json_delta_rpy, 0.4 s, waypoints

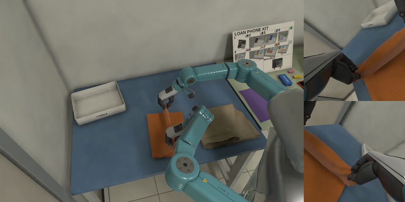R 651 -187 902, 6 5 -100, 80 59 8, 0, tips 17 35 125, 21 51 125, 4 50 126. L 525 -11 901, 6 5 -100, -80 -59 -7, 0, tips 15 -36 124, 21 -51 125, 4 -51 127. Base. Camera 318 471 1781, 35 -56 -75, -88 -48 -6

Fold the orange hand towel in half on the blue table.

{"right": {"position": {"x": -12.7, "y": -9.3, "z": -14.4}, "rotation": {"roll": -0.4, "pitch": 0.3, "yaw": -0.1}, "thumb": {"thumb_x": 3.4, "thumb_y": 40.1, "thumb_z": -21.1}, "index": {"index_x": -2.4, "index_y": -24.0, "index_z": -13.2}, "middle": {"middle_x": 0.9, "middle_y": -15.4, "middle_z": -9.2}}, "left": {"position": {"x": -12.9, "y": -8.6, "z": -15.1}, "rotation": {"roll": -0.6, "pitch": 0.5, "yaw": 0.1}, "thumb": {"thumb_x": 5.1, "thumb_y": -37.4, "thumb_z": -19.3}, "index": {"index_x": -2.5, "index_y": 25.2, "index_z": -14.1}, "middle": {"middle_x": 1.3, "middle_y": 17.0, "middle_z": -10.2}}, "base": {"forward": 0.5, "left": 0.4, "turn_left": 0.0}}
